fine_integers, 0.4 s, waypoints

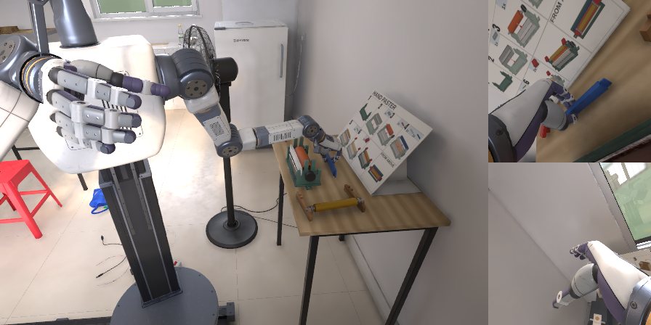R 473 84 581, 42 88 -22, 91 -38 19, 96, tips 15 -12 123, 21 106 124, 4 106 125, -13 107 122, -28 104 102. L -26 803 28, -25 19 -95, -40 -91 -8, 14, tips 15 -31 124, 24 -60 126, 7 -61 126, -10 -40 66, -21 -40 59. Camera 798 62 685, -78 32 -53, 40 92 -3
47321,8375,58090,-16486,-12812,-14947,9600,1494,-1202,12307,2112,10564,12424,394,10632,12533,-1255,10667,12163,-2814,10435,10223,-2612,80331,2760,-29099,5898,4368,1417,1478,-3137,12441,2385,-6019,12581,658,-6088,12555,-1019,-4007,6612,-2111,-3964,5909

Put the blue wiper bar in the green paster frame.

47321,8392,58090,-16481,-12816,-14943,9600,1492,-1200,12307,2112,10562,12425,393,10631,12533,-1256,10666,12164,-2815,10434,10224,-2613,80332,2759,-29100,5897,4366,0,1481,-3753,12448,2325,-5476,12470,667,-5669,12448,-1022,-4007,6611,-2157,-3968,5844
